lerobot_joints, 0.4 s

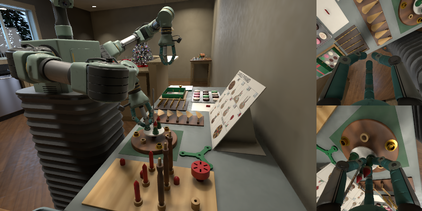R joints 84 19 -95 130 -153 115 133, 391 -36 88, 29 1 -96, -48 87 -14, 16, tips 0 -16 146, 14 8 146, -13 7 146. L joints 126 55 -103 108 -108 124 -80, 423 297 322, 0 0 -100, -1 -100 0, 14, tips 0 15 147, 13 -8 147, -13 -8 147. Torso joints 384. Base. Camera 614 -660 401, -24 91 -33, 97 24 -4
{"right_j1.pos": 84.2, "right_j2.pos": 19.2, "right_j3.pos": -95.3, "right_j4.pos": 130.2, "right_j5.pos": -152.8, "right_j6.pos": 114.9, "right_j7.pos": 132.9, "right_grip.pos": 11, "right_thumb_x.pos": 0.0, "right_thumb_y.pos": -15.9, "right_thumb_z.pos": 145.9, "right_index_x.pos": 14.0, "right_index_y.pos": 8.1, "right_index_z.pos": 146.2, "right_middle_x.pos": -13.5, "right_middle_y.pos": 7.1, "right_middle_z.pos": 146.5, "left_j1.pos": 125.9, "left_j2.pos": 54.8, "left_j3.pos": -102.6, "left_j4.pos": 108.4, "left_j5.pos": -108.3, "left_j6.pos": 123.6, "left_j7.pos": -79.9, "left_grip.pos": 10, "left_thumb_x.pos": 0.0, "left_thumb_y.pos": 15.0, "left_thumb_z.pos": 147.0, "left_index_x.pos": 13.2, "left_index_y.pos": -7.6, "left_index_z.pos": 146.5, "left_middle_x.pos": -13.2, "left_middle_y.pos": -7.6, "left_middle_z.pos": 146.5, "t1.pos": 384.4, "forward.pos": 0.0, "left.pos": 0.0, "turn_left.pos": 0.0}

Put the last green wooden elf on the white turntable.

{"right_j1.pos": 83.4, "right_j2.pos": 19.2, "right_j3.pos": -95.9, "right_j4.pos": 130.1, "right_j5.pos": -153.7, "right_j6.pos": 114.5, "right_j7.pos": 133.1, "right_grip.pos": 0, "right_thumb_x.pos": 0.0, "right_thumb_y.pos": -10.2, "right_thumb_z.pos": 143.3, "right_index_x.pos": 7.0, "right_index_y.pos": 3.1, "right_index_z.pos": 143.2, "right_middle_x.pos": -5.5, "right_middle_y.pos": 3.5, "right_middle_z.pos": 142.5, "left_j1.pos": 125.9, "left_j2.pos": 54.8, "left_j3.pos": -102.6, "left_j4.pos": 108.4, "left_j5.pos": -108.3, "left_j6.pos": 123.6, "left_j7.pos": -79.9, "left_grip.pos": 10, "left_thumb_x.pos": 0.0, "left_thumb_y.pos": 14.8, "left_thumb_z.pos": 146.9, "left_index_x.pos": 12.9, "left_index_y.pos": -7.7, "left_index_z.pos": 146.4, "left_middle_x.pos": -12.9, "left_middle_y.pos": -7.7, "left_middle_z.pos": 146.4, "t1.pos": 384.4, "forward.pos": -0.1, "left.pos": 0.0, "turn_left.pos": 0.0}
